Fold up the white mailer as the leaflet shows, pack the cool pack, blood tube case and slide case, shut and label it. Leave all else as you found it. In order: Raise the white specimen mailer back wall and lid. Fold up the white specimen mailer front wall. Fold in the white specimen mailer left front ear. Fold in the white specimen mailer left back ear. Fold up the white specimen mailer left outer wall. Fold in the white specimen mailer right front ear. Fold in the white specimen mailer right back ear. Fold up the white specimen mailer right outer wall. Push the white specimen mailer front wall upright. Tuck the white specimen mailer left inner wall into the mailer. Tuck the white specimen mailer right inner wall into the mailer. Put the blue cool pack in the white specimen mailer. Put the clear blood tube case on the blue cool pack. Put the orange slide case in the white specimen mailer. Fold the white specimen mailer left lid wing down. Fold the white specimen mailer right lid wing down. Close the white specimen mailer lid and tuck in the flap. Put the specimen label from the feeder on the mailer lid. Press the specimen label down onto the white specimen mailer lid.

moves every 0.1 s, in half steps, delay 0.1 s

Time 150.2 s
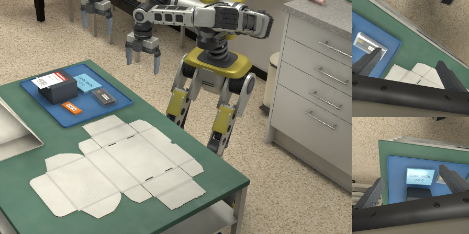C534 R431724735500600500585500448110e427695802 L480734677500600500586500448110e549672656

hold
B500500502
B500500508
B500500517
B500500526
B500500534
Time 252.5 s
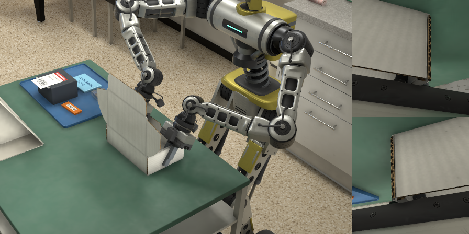C534 R466769625458584465564500423009e463685699 L502769582458584464564500423009e591728573

R502502499
R501502497497500503525 L497502499499502503525
hold
R501504497498500501500
R502506499
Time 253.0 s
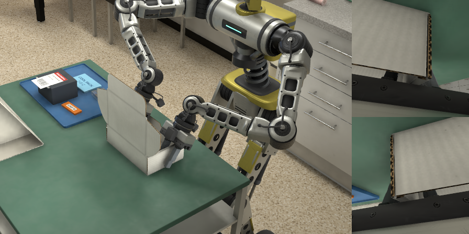C534 R466768625457583465564500423034e463685700 L501768582457583465564500423034e591728573

R503502501 L500500500
R505482502 L503482503501500497500
R509454507e500468509 L508456503504500494500e495494498
R513426510e498450516 L514430507509500492500e487472486
R515414515500504500495e500446520 L518420505510502489503e485458476
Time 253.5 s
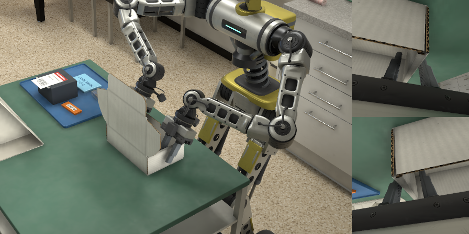C534 R468761626457583465564500423034e462682701 L503762582460586467564500423034e591727573

R515420530504524494500e504450514 L517416493508518492500
R514436546506544489490 L517424479506538498500
R500456561507556486500 L514436468503550503500
R482476573506562484484 L513450464502556506505
R454490590502560484500e494498566 L512456462501558506500
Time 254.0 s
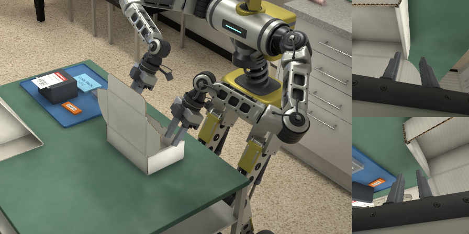C534 R470744638455588482535499406018e463671706 L507742578456588484538502408042e595715565

R433498603500556485496e495502594 L512456462500558509500
R424502607498554486500e500508607 L512454462500558509500
R423502605498552486495e508514603 L513454464500560509504
R423502605498552486500e515516594 L515456463500560509500
R423500605498552486500e519516585 L513456464500558509500
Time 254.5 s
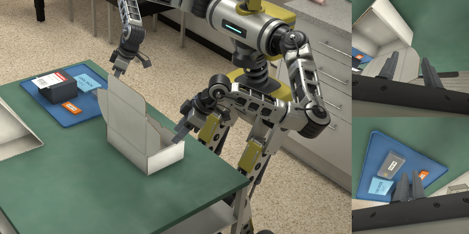C534 R452743665465594502483496401009e462672731 L511729567447584512484503401046e608707561

R423500605498550486500e523516577 L503460466501558508500
R424502602499550487491e522518567 L486468473501554506500
R427510599497548488500e520518552 L467488488500534504500
R431520593497544488500e515516535 L457506501
R442540577499536492500e509516520 L469510505
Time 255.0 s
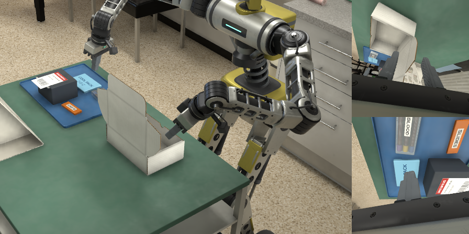C534 R431744693482598512440499420000e468676751 L507722561452581534444502417046e600703560

R455556561498526494500e505518511
R469556544497518497500e502514506
R479546531497512499500
R487526516500506500500
L500500500
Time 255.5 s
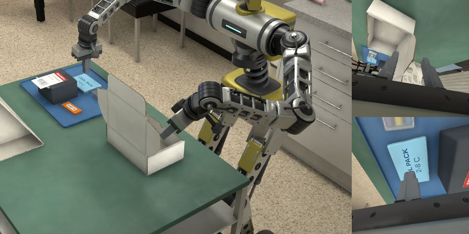C534 R421757707489599513425500434000e470680754 L505722561452581534445502417046e596703561

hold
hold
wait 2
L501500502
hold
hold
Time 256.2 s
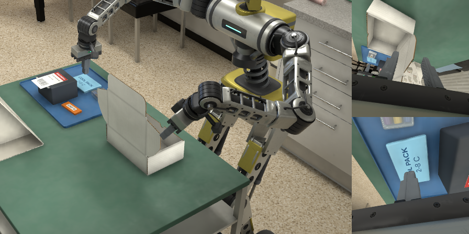C534 R421757707489598513425500434000e470681754 L505722562452581534445502417046e596703561

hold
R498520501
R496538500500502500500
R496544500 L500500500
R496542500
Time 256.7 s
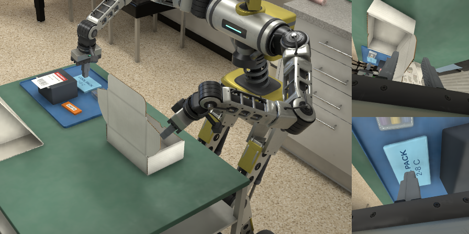C534 R421762707489598514425501434000e469682753 L505722562452581534445502417046e596703561

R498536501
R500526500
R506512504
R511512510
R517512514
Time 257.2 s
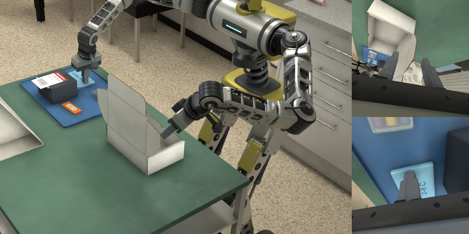C534 R421768707488598513425499434000e468684751 L505722562452581534445502417046e596703561

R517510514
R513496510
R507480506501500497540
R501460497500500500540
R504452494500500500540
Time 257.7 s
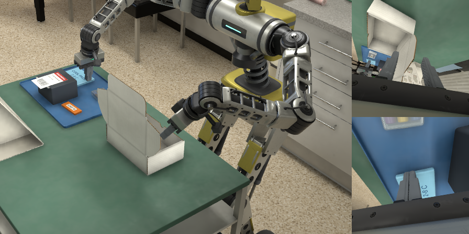C534 R423765709489598513425500434015e470684755 L505722562452581534445502417046e596704561

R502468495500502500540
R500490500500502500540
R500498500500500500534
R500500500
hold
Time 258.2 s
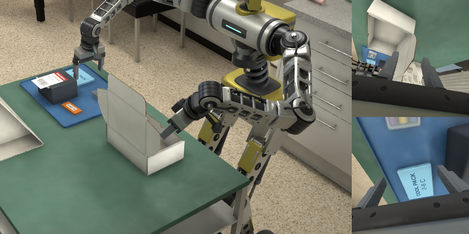C534 R424759709489598513424500435103e471682756 L505722562452581534445502417046e596703561

hold
hold
R486506513
R471510530499500498500
R458516544497498497500
R454522550497498497500e501502497
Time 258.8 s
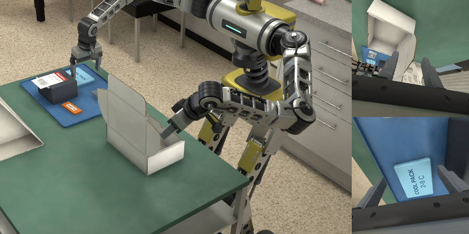C534 R419761713490599513424500434103e471683756 L505722562452581534445502417046e596703561

R461530541e494502492
R474534526497500499500e493506488
R487534514
R494528507
R500516500
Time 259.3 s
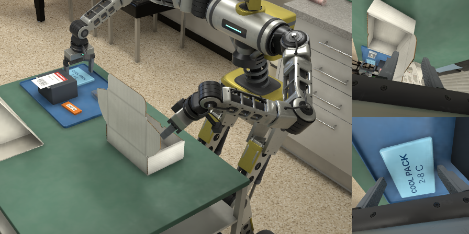C534 R412769721491599510425500434103e470684754 L505722562452581534445502417046e596703561

hold
hold
R500500500500500500475
hold
hold
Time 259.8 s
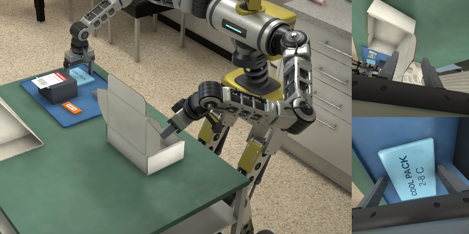C534 R412771721491599510425500434086e469685754 L505722562452581534445502417046e596703561

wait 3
R501496502502500499490
R500482500
R499464498
R499448498
R500446500
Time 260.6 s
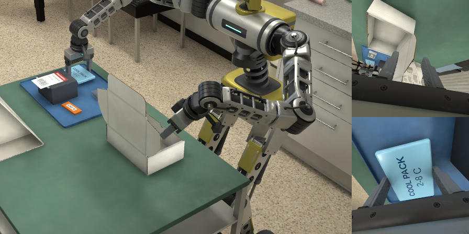C534 R412767721491599511425501434084e470684755 L505722562452581534445502417046e596703561

R500464500
hold
hold
hold
hold
R507474491498496501500
